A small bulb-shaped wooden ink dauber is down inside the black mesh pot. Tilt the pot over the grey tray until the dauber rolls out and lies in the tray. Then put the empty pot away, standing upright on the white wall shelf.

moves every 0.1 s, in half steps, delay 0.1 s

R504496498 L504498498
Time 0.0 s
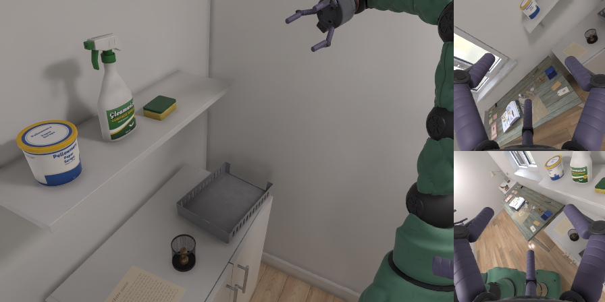C535 R549551459424525440438500578102e615531410 L550568294419530551558528576102e686540274

R499514494503502500500
R490540490506504499500
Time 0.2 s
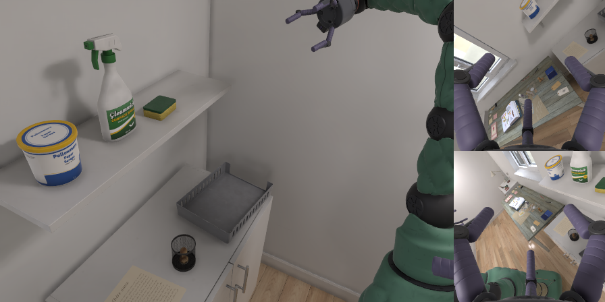C535 R549551459424526440438500578102e615531410 L551568294419530551558528576102e686540274

R480572483510506500500
R474594478513508500500
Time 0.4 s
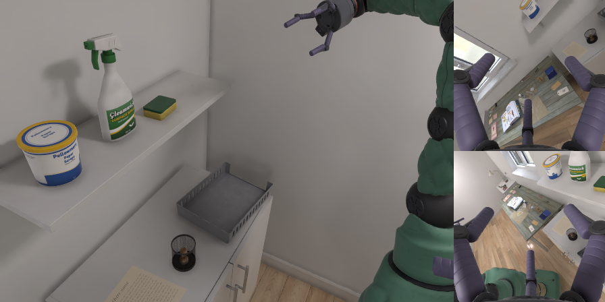C535 R548557458423527442439498579102e615531409 L551568294419530551558528576102e686540274

R471612476514510498500 L501496498
R468620473515510496500
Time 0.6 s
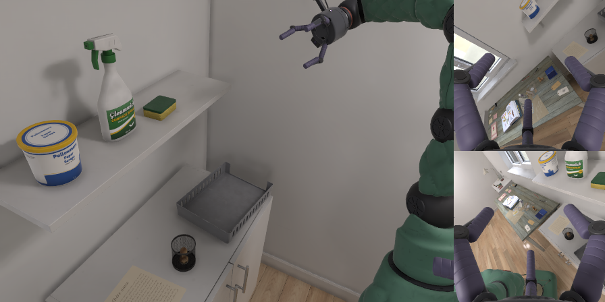C535 R545566456422529445441495581102e616530407 L551568294419530551558528576102e686540274

R468626473516510495500
R468626473516510495500
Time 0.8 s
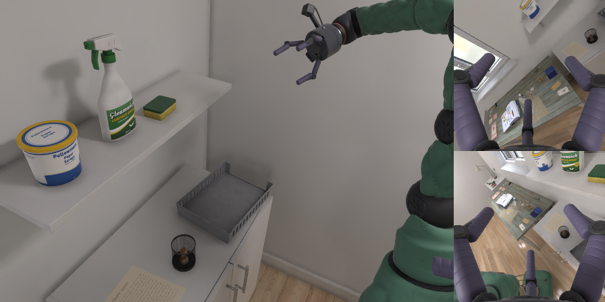C535 R542577453421533449444492582102e617530406 L550568294419530551558528576102e686540274

R468626473516510495500
R466626472516510495500
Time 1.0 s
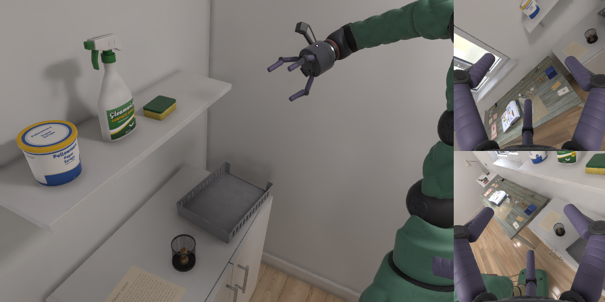C535 R538588451420536453446489583102e617531406 L550568294419530551558528576102e686540274

R465626473518510493500
R465628473518510493500
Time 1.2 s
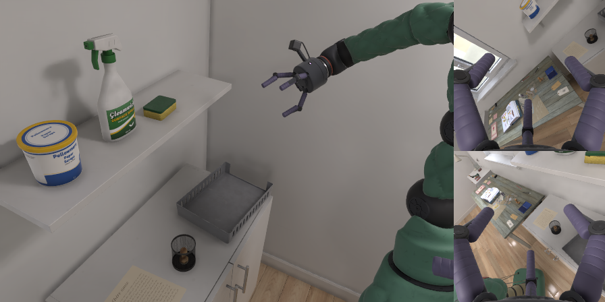C535 R535600449419539457448485584102e617531407 L550568294419530551558528576102e686540274

R466628475516510495500
R466628475515510494500
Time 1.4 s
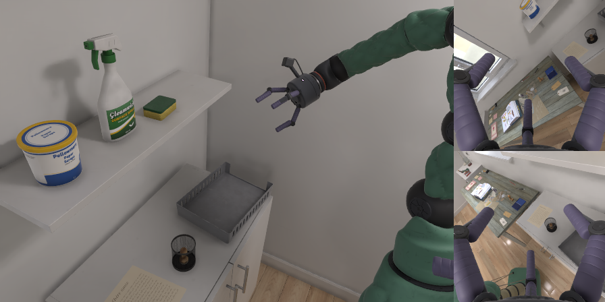C535 R532611447418543461450482585102e616533410 L550568294419530551558528576102e686540274

R464626475515510494500
R462626474516510492500
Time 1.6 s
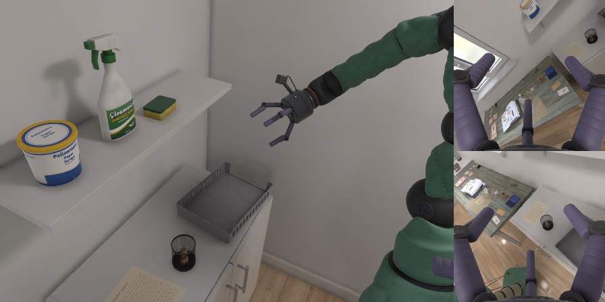C535 R528622444418546465452479585102e614535413 L550568294419530551558528576102e686540274

R462626474515508494500
R462626474513508492500
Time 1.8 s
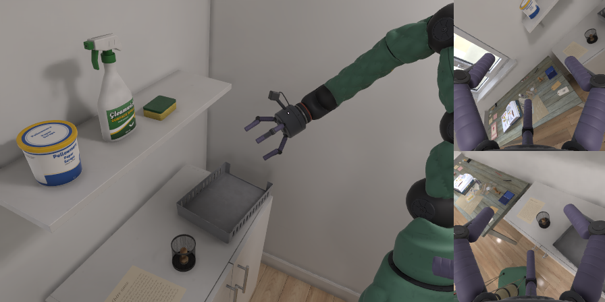C535 R525634442418549469454476585102e611537417 L550568294419530551558528576102e686540274

R461624475513508492500
R461624475513510492500
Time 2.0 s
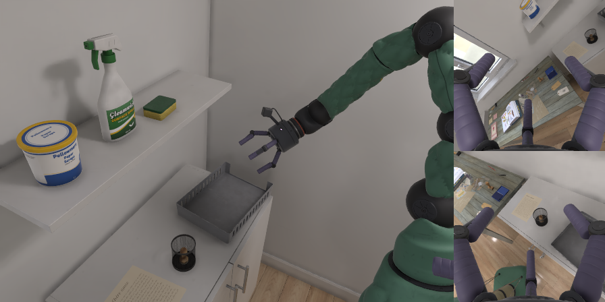C535 R521645440419552473455474585102e607541422 L550568294419530551558528576102e686540274

R460624477513510492500
R460624477513510492500
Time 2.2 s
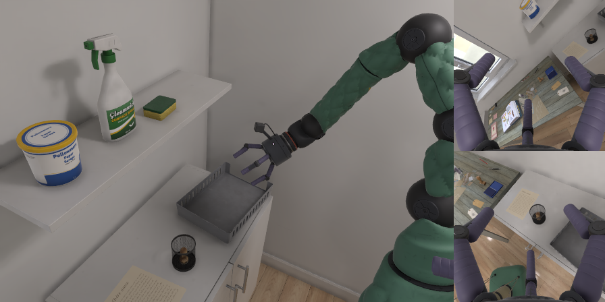C535 R518656438420555477456472585102e602547426 L550568294419530551558528576102e686540274

R457624477513508492500
R454624478512508491500
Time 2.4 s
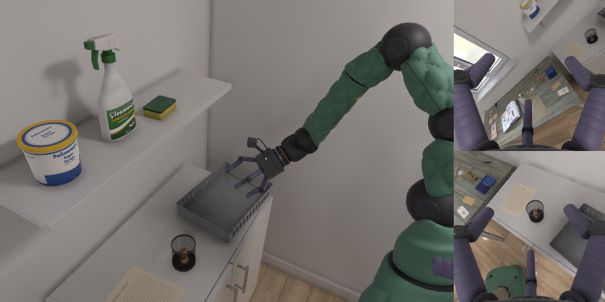C535 R514667436421558481457470585102e596553430 L550568294419530551558528576102e686540274

R453622479512508491500
R450622480512508491500
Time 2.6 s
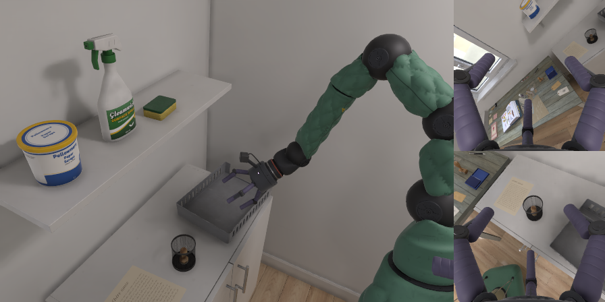C535 R510678434422561484458468585102e589561432 L550568294419530551558528576102e686540274

R450620480512508491500e419594514
R447620480512508491500
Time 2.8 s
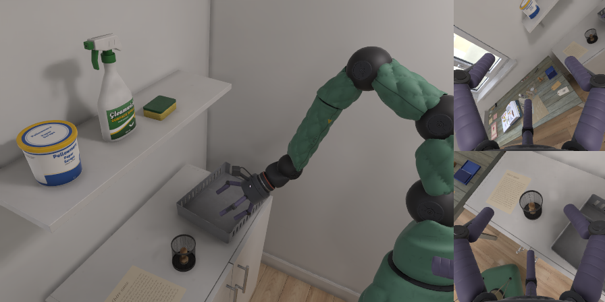C535 R505689432424563487458467585102e582569433 L550568294419530551558528576102e686540274

R445616483512508491500
R444610485510508493500
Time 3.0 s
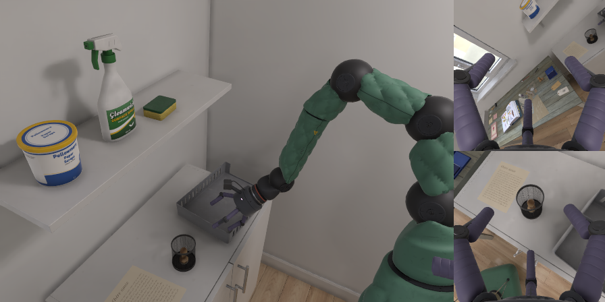C535 R501700430426566491459465584102e575577434 L550568294419530551558528576102e686540274

R445598486508506496500
R451584488504504498500
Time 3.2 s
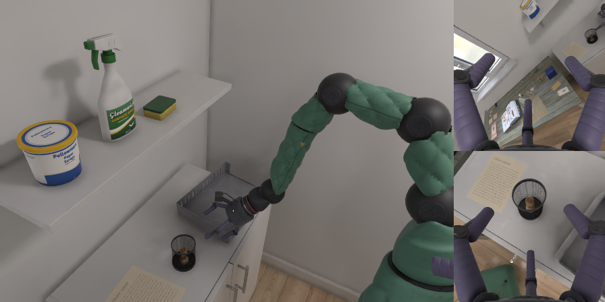C535 R496709429427568494459464584102e570585433 L550568294419530551558528576102e686540274

R462558494
hold
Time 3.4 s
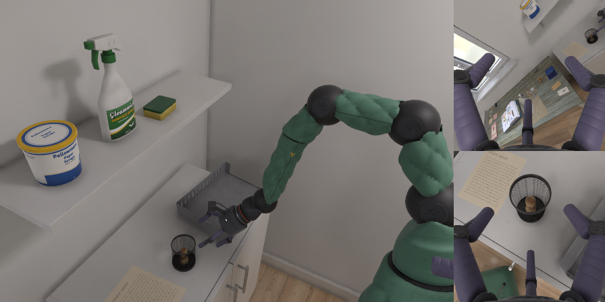C535 R492716428427568494459464584102e566592433 L550568294419530551558528576102e686540274

R493506502502502501500
hold
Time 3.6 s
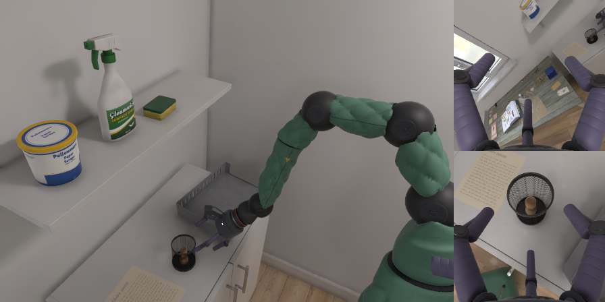C535 R491717428427568495460464584102e565593433 L550568294419530551558528576102e686540274

hold
R497498500
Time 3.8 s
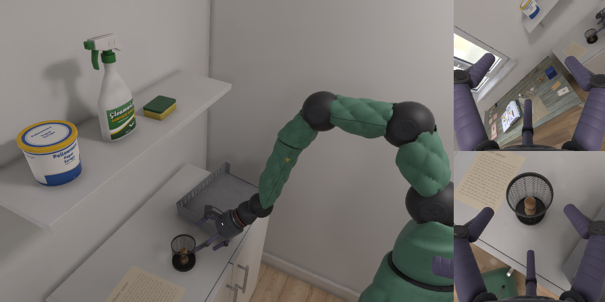C535 R491717428427568495460463584102e565593433 L551568294419530551558528576102e686540274

R484512498
R470530497
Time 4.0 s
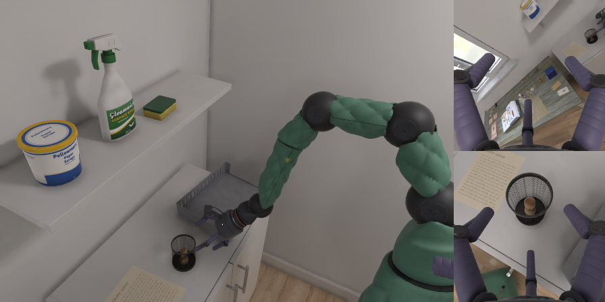C535 R490718428427568495460463584102e564594432 L550568294419530551558528576102e686540274

R458544496
R454550498
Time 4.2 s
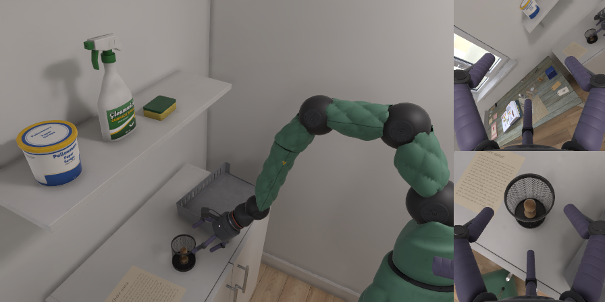C535 R487722428427568495460463584102e562598432 L550568294419530551558528576102e686540274

R458546496
R464538498
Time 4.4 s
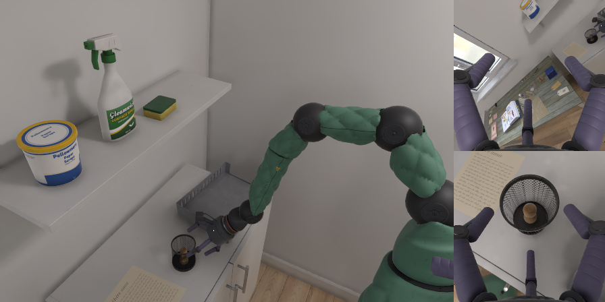C535 R482727427427568495460464584102e559604432 L550568294419530551558528576102e686540274

R474526498
R483518500
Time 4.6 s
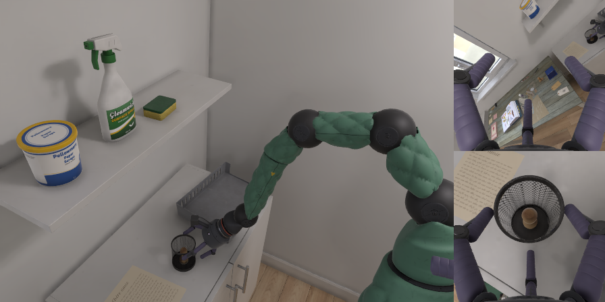C535 R480730427427568495460464584102e557607431 L550568294419530551558528576102e686540274

hold
L504498498
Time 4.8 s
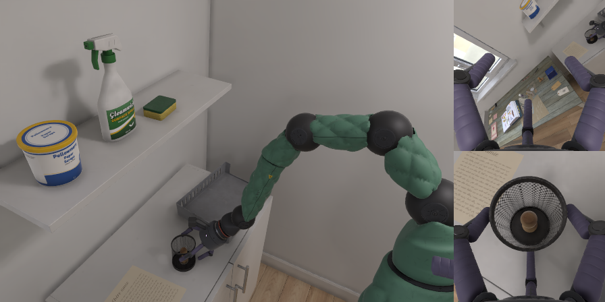C535 R478731427427568495460464584102e557609431 L550568294419530551558528576102e686540274

R501496498
R501496498500500500480
hold
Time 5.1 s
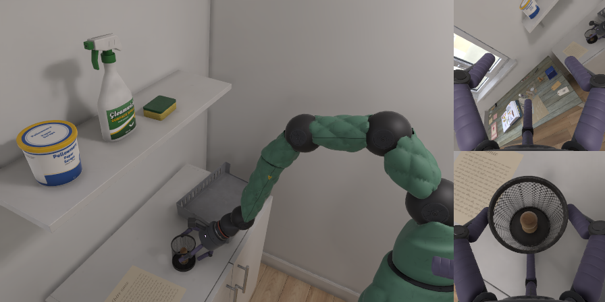C535 R478731427427568495460463584102e557609431 L550568294419530551558528576102e686540274

hold
hold
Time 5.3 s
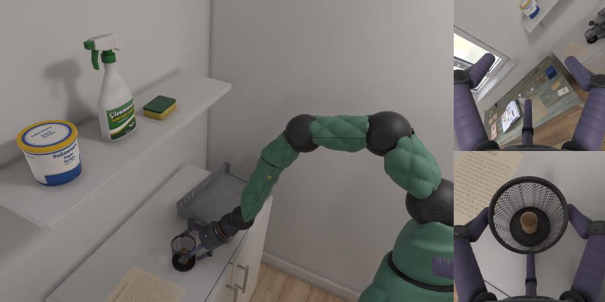C535 R478731427427568495460464584094e556609431 L550568294419530551558528576102e686540274

hold
hold
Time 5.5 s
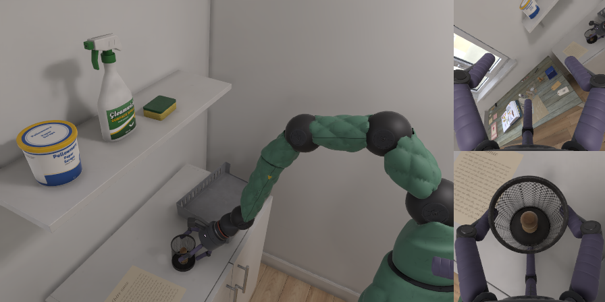C535 R478731427427568495460464584093e556609431 L550568294419530551558528576102e686540274

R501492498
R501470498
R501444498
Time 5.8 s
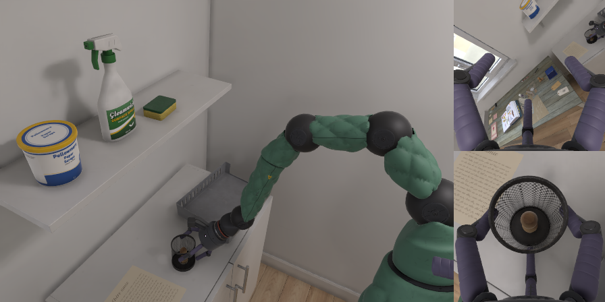C535 R478731427427569495460464584093e557608431 L550568294419530551558528576102e686540274

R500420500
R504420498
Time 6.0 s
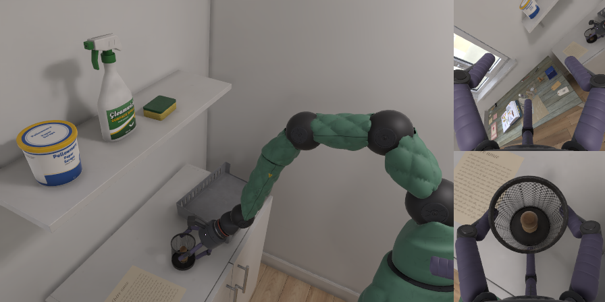C535 R478726427427568495460464584093e558602430 L550568294419530551558528576102e686540274

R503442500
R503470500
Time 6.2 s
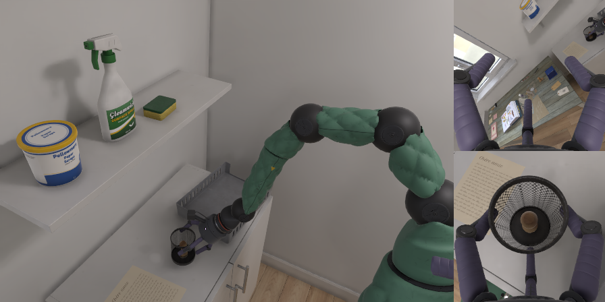C535 R478719427427568495460463584094e559597430 L550568294419530551558528576102e686540274

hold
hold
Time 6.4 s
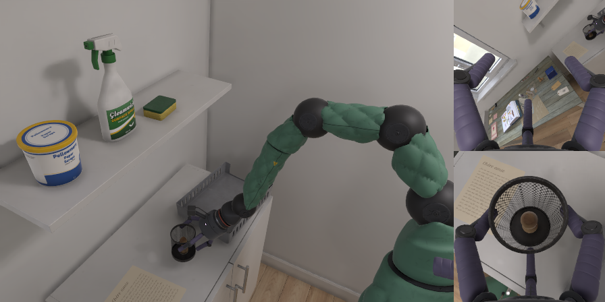C535 R478718427427568495460464584094e560597430 L550568294419530551558528576102e686540274

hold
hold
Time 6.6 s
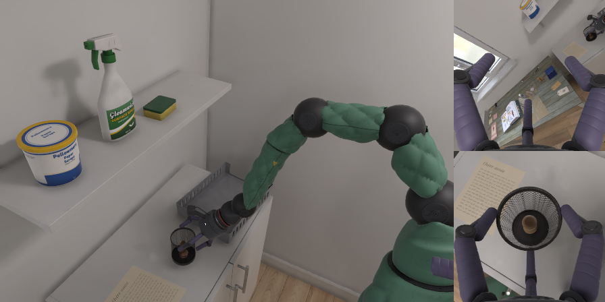C535 R478718427427568495460464584094e560597430 L550568294419530551558528576102e686540274

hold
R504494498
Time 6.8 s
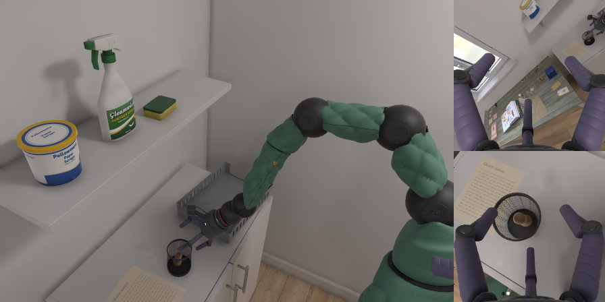C535 R478718427427568495460464584094e560597430 L550568294419530551558528576102e686540274

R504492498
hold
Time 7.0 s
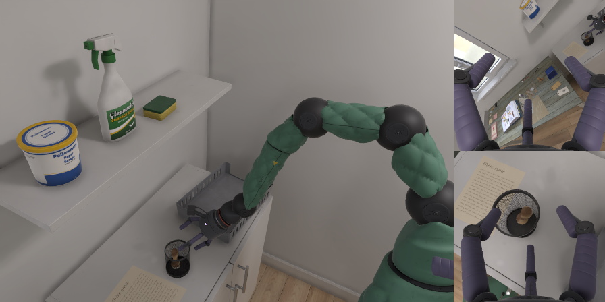C535 R478717427427568495460464584082e560596430 L550568294419530551558528576102e686540274

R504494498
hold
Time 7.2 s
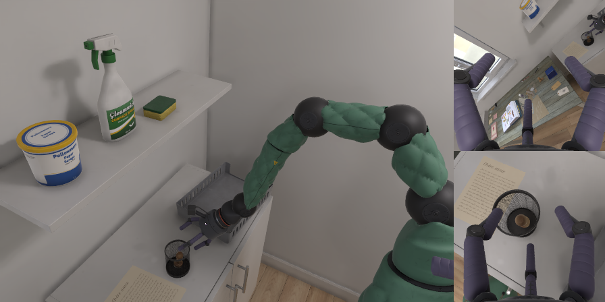C535 R478717427427568495460464584082e560596430 L550568294419530551558528576102e686540274

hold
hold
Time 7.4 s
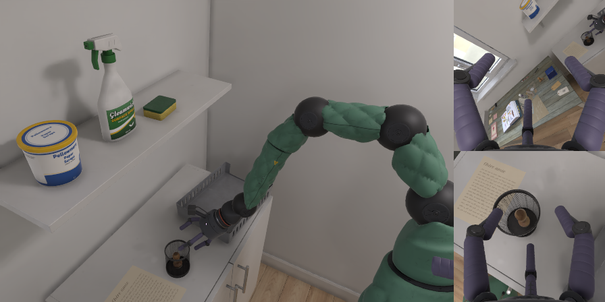C535 R479717427427568495460464584082e560596430 L550568294419530551558528576102e686540274

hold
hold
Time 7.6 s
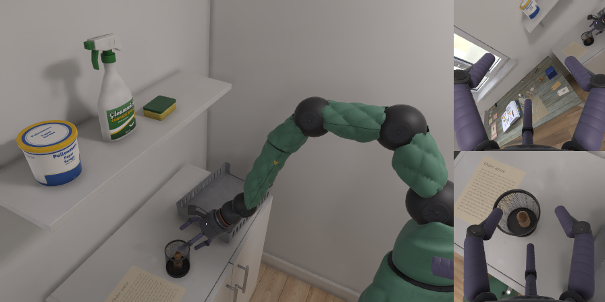C535 R479717427427568495460464584082e560596430 L550568294419530551558528576102e686540274

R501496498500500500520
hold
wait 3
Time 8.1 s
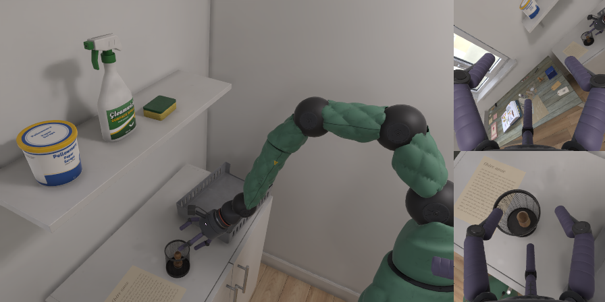C535 R478717427427568495460464584085e560596430 L550568294419530551558528576102e686540274

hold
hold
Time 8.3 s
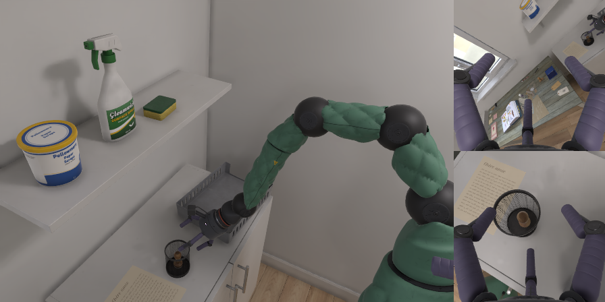C535 R478717427427568495460464584102e560596430 L550568294419530551558528576102e686540274

hold
R502500491
R499510474
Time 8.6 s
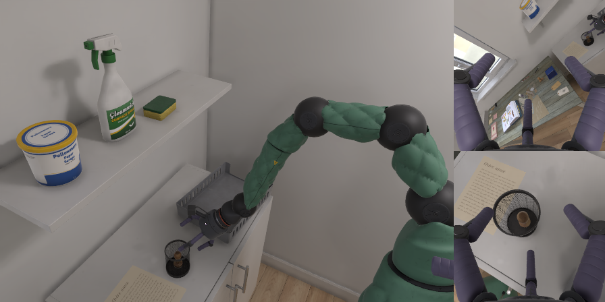C535 R478717427427568495460464584102e560596430 L550568294419530551558528576102e686540274

R495524464
R488542466
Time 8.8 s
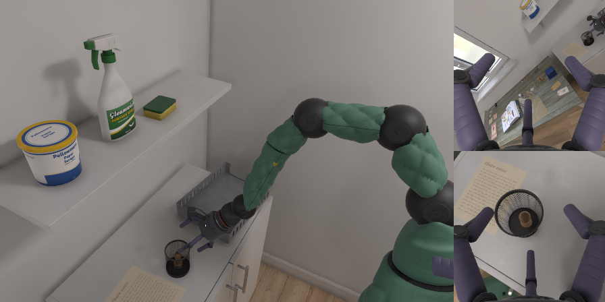C535 R478719424427568495460464584102e559598428 L550568294419530551558528576102e686540274

R483552480
R482552491
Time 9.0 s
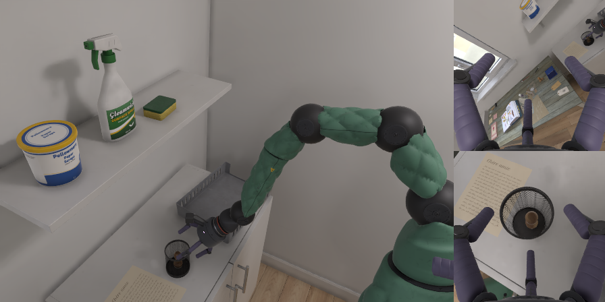C535 R476724422427569495460464584102e557602427 L550568294419530551558528576102e686540274

R485542496
R491530498
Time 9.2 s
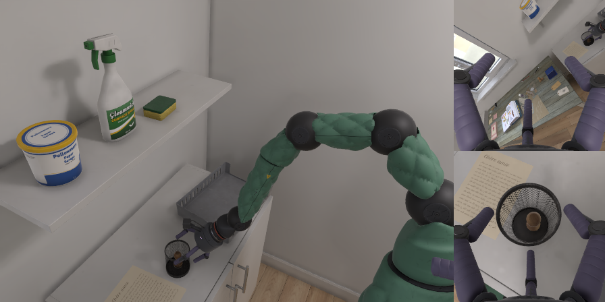C535 R475728421427569495460464584102e555607427 L550568294419530551558528576102e686540274

R496518499
hold
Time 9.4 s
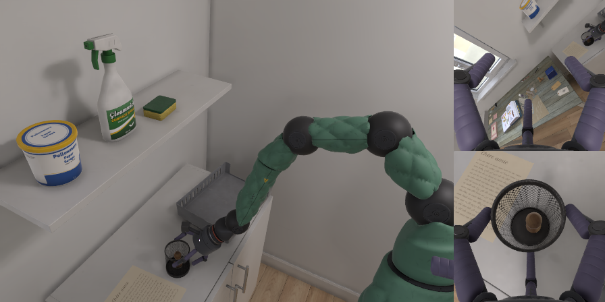C535 R474731421427568495460464584102e554609427 L550568294419530551558528576102e686540274

hold
hold
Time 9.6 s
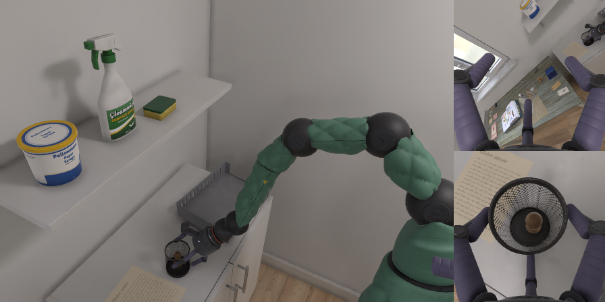C535 R474731421427568495460464584102e554610427 L550568294419530551558528576102e686540274

R503496500500500500468
hold
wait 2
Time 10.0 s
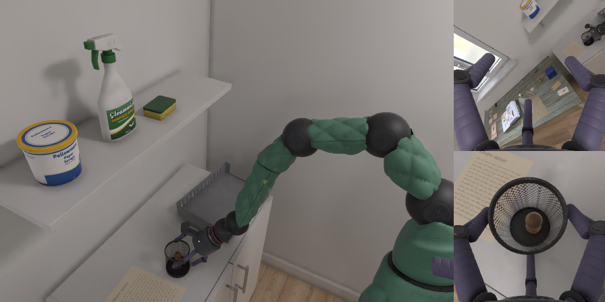C535 R474731421427568495460464584101e554610427 L550568294419530551558528576102e686540274

hold
hold
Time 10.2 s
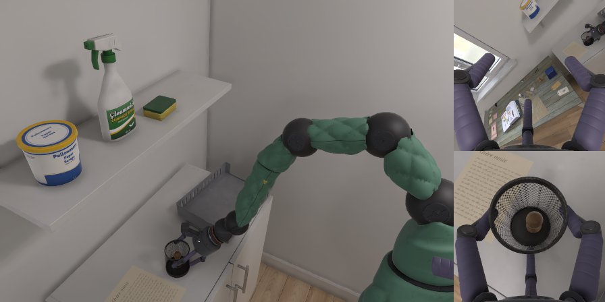C535 R474731421427569495460464584092e554609427 L550568294419530551558528576102e686540274

R501486498
R501460498
